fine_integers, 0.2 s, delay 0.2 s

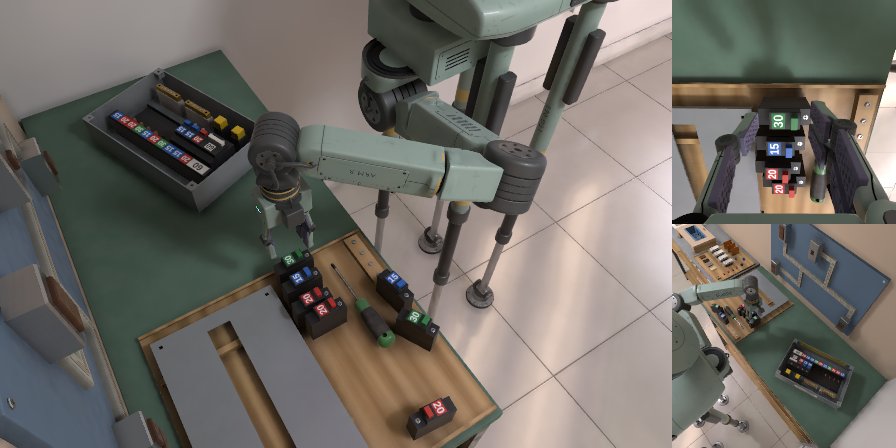R 566 153 118, 0 -1 -100, -100 3 0, 54. Base. Camera 792 680 923, -32 -51 -80, -84 54 -1
56615,15279,11813,21831,-22543,63,5415,0,0,0

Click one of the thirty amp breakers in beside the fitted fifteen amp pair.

56604,15261,11301,21876,-22558,21,5415,-1,2,1
